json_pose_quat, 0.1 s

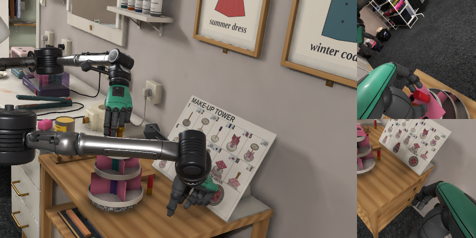R 542 -506 952, -17 24 -95, 82 57 0, 38, tips 15 21 124, 23 74 125, 6 73 125, -10 40 66, -21 39 60. L 492 -103 969, -3 -2 -100, 26 96 -3, 29, tips 15 -25 125, 24 -69 126, 6 -69 125, -10 -41 60, -22 -40 55. Base. Camera 171 -1254 1432, 40 86 -32, 92 -38 11
{"right": {"position": [0.542, -0.506, 0.952], "rotation": [0.134, -0.460, -0.875, -0.069], "gripper": 0.038, "thumb": [0.015, 0.021, 0.124], "index": [0.023, 0.074, 0.125], "middle": [0.006, 0.073, 0.125], "ring": [-0.010, 0.040, 0.066], "little": [-0.021, 0.039, 0.060]}, "left": {"position": [0.492, -0.103, 0.969], "rotation": [0.012, -0.133, -0.991, 0.013], "gripper": 0.029, "thumb": [0.015, -0.025, 0.125], "index": [0.024, -0.069, 0.126], "middle": [0.006, -0.069, 0.125], "ring": [-0.010, -0.041, 0.060], "little": [-0.022, -0.040, 0.055]}, "base": [0.000, 0.000, 0.000]}

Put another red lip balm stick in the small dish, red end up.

{"right": {"thumb": [0.015, 0.020, 0.124], "little": [-0.021, 0.040, 0.060]}, "left": {"gripper": 0.030, "thumb": [0.015, -0.024, 0.125], "index": [0.024, -0.070, 0.126], "ring": [-0.010, -0.040, 0.065], "little": [-0.021, -0.039, 0.058]}}
